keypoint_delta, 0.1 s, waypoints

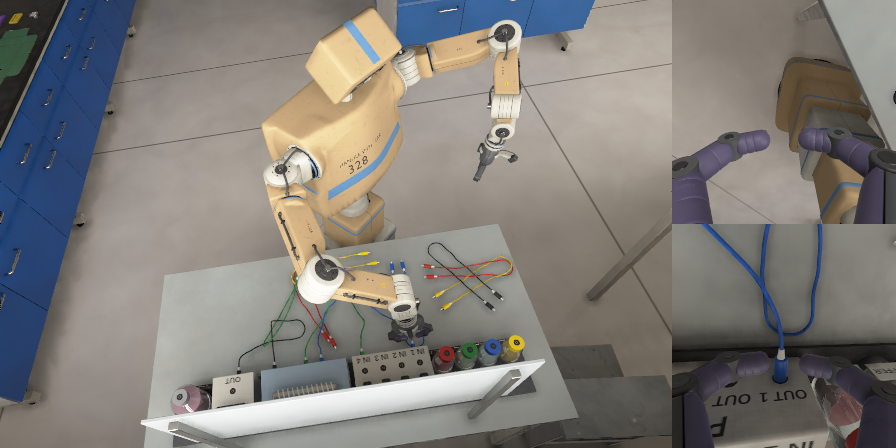R 117 1245 412, 16 99 -5, 98 -15 13, 22, tips 0 -20 130, 0 19 130. L 391 1141 949, -12 99 6, -43 0 -90, 21, tips 0 19 130, 0 -19 131. Base. Camera 1312, -7 83 56, 100 9 0

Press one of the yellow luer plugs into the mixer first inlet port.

R499473526494500500503499501t500500500i500500500 L501500500498501497501501505t500500500i500500500 B500500501
